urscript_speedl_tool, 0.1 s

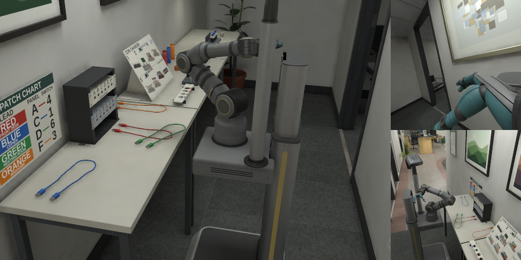R 295 395 1576, 3 44 90, 96 -26 9, 81, tips 13 -10 103, 17 89 104, 3 79 104. Base. Camera 797, 1 44 90, 100 -2 0

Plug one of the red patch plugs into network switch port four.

speedl(in_tool([0.000, 0.000, 0.000, 0.00, 0.00, 0.00]), a=5)
rq_move(63)
set_thumb([0.000, 0.000, 0.000])
set_index([0.000, 0.000, 0.000])
set_middle([0.009, -0.067, -0.139])
set_base([0.000, 0.000, 0.00])
